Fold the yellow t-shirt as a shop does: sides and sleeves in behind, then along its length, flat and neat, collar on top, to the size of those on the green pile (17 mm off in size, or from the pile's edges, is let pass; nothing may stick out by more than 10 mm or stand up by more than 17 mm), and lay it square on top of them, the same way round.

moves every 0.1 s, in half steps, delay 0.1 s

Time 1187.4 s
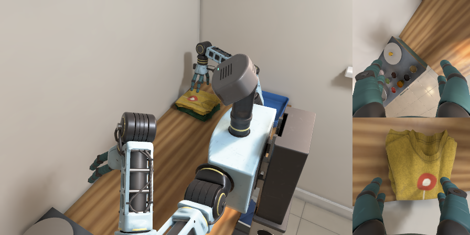C540 R524717583490598484449481416112t519434631i519565631m481566631r481435631e577671531 L454649366461591516592537517112t519566631i519434631m481434631r481567631e479649300

R501512516486504510500
R500510510489504506500
R499512504493502505500
R498512502
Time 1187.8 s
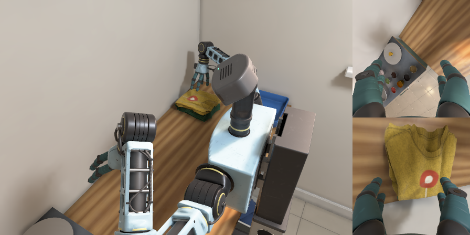C540 R524719586485596476449471419112t519434631i519565631m481566631r481435631e569672532 L454649367461591516592537517112t519566631i519434631m481434631r481567631e479649300

R500514500
R500514500
R500516500
R498516500
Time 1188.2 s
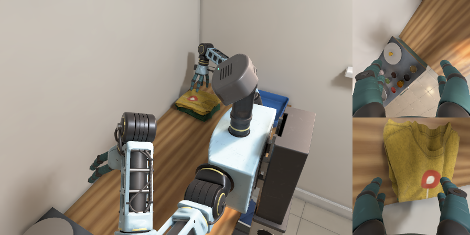C540 R523722586484596475449470419112t519434631i519565631m481566631r481435631e568673532 L454649366461591516592537517112t519566631i519434631m481434631r481567631e479649300

R498516498
R500516498
R500518498
R502516498
